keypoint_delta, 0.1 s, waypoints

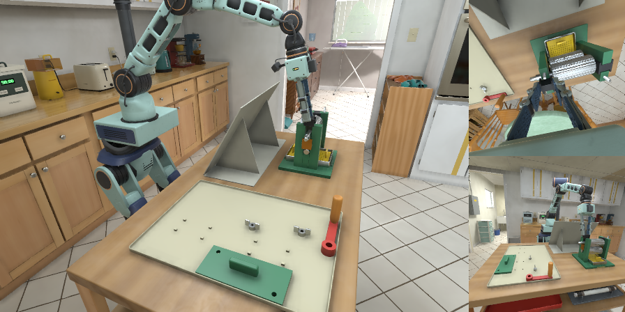R 233 276 861, 23 97 -11, 41 1 91, 32. Base. Camera 487, -1 44 90, 100 3 0

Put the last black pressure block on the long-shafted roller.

R500509500504500508496499492 B500500500
